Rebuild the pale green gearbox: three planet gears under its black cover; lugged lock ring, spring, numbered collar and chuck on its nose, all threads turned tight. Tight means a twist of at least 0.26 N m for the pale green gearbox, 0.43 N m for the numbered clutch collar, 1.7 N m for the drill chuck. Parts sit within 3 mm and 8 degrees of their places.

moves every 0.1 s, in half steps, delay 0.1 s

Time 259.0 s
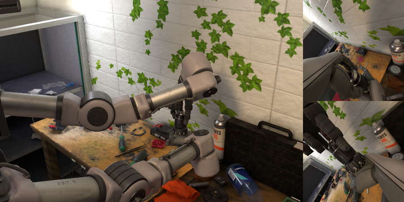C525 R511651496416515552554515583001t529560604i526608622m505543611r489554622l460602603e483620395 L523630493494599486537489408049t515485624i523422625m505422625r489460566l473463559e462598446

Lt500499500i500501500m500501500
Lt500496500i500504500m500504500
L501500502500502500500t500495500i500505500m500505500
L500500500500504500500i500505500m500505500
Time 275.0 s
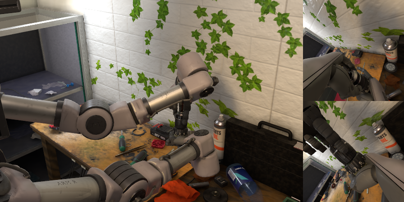C525 R511651496416515552554515583001t529560604i526608622m505543611r489554622l460602603e483620395 L524630493494599485516487402036t516480624i523429625m505429625r489460565l473462559e460606444

L497500500494610484500t504458483i498522493m500522491r500500497
L500500503494612484500m500523491r500500497l500500498
L501498502494610484500r500500497l500500498
L501498502494612484500r500500497l500500498
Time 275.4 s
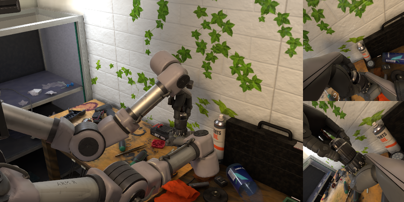C525 R511652496416515552554516583001t529560604i526608622m505543611r489554622l460602603e483620395 L523631493494599485440485421035t515479624i523429625m505429625r489460561l473462556e454620443

L500500500494610484500
L500500500492612485500r500499498l500499498
L500498500492610485500
L500498503491610484500
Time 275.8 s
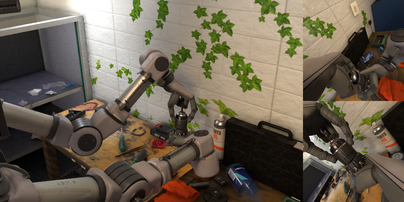C525 R511652496416515552554516583001t529560604i526608622m505543611r489554622l460602603e483620395 L524631492493599487401492493035t515479624i523429625m505429625r489460558l473462553e449623457

L498500501490612485500r500499499l500499499
L498500501491600487500
L500498503494578490500
L498498501496550493500t505458483r500499499l500499499
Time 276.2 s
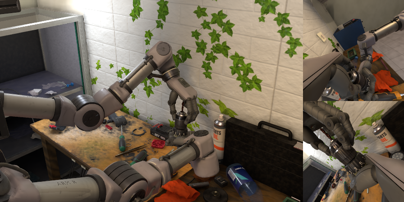C525 R511651496416515552554516583001t529560604i526608622m505543611r489554622l460602603e483620395 L523631492494599486425504566035t515479624i523429625m505429625r488459557l472461552e450609472

hold
L498500501500504500500
hold
hold
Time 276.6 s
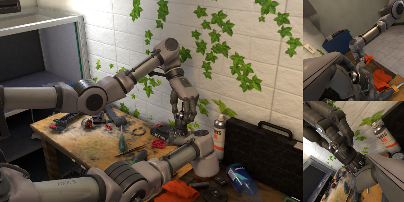C525 R511651496416515552554515583001t529560604i526608622m505543611r489554622l460602603e483620395 L523630492494599485441508581035t515479624i523429625m505429625r488458556l472460551e452600474

hold
hold
Lt503471491i499514496m500515495
Lt501493499i500503499m500504499
L500500500501498502500t500501500i500499500m500499500
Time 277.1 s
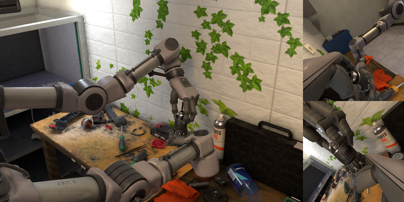C525 R511651496416515552554515583001t529560604i526608622m505543611r489554622l460602603e483620395 L523630492494599485441508580035t515479624i523429625m505429625r488458556l472460551e452600474

L500500500501496502500
L500500500501490502500i500499500m500499500
L500500500503478503500t500500499i500499500
L501502502504446507500t500503499i500497500m500497500
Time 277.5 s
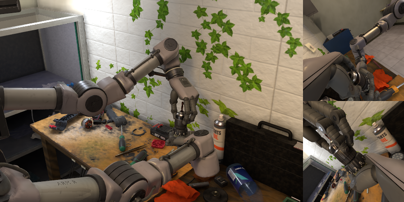C525 R511651496416515552554515583001t529560604i526608622m505543611r489554622l460602603e483620395 L523630493494599486438508578040t515482624i523427625m505427626r488458556l472460551e451602474

L503502500505418512500t501507500i501493501m500493500r500501504l500501503
L502502499506400516500t501505500r500501505l500501504
L502500499506394516500t500501501i500497500m500497500r500501505l500501504
L503498500508388515500r500501505l500501504
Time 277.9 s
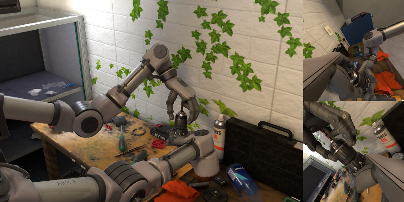C525 R511651496416515552554516583001t529560604i526608622m505543611r489554622l460602603e483620395 L523631493493599486406499535051t515487624i523421626m505421626r488459559l472461553e448617467

L501498502509388516500i500501500m500501500r500501505l500501504
L501500502507388517500t500499500i500501500l500501503
L503500500507388517500t500499500l500501502
L503500500510388518500
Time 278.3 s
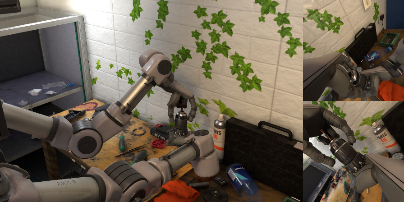C525 R511651496416515552554516583001t529560604i526608622m505543611r489554622l460602603e483620395 L523631493494599485412488454050t515486625i523421626m505421626r489460565l473462558e451623450

L503498500510390518500
L503498500509390519500
L501498502507390517500
L500498503508402515500
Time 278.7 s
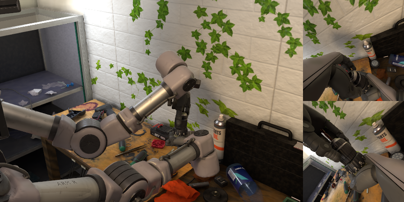C525 R511651496416515552554516583001t529560604i526608622m505543611r489554622l460602603e483620395 L524631493494599485477484404049t515485625i523422625m505421626r489460566l473463559e457615442

L501498502506422513500
L500500500504450507500
L498500501503480503500
hold
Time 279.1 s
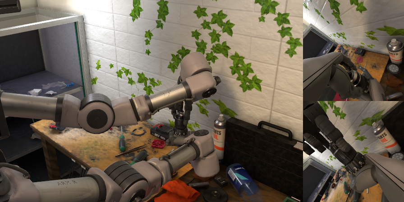C525 R511651496416515552554515583001t529560604i526608622m505543611r489554622l460602603e483620395 L524630493494599486535489407049t515485625i523422625m505421626r489460566l473463559e462599446

hold
Li500501500m500501500
L501498502499502498500t500496500i500504500m500505500
L500498500499504498500t500495500i500505500m500506500
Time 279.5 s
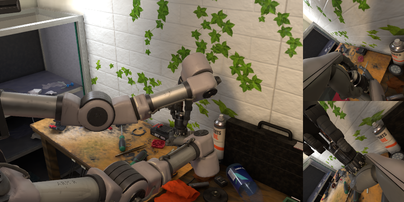C525 R511651496416515552554516583001t529560604i526608622m505543611r489554622l460602603e483620395 L523631493493599486537489408049t515485625i523422625m505422626r489460566l473463559e462598446

L500500500499506498500t500495500i500505500m500506500
L500500500500514497500t500495500i500505500m500506500
L501500502499528496500t500500499i499505500m500506500
L502500499496554493500t500491498i500504499m500504498
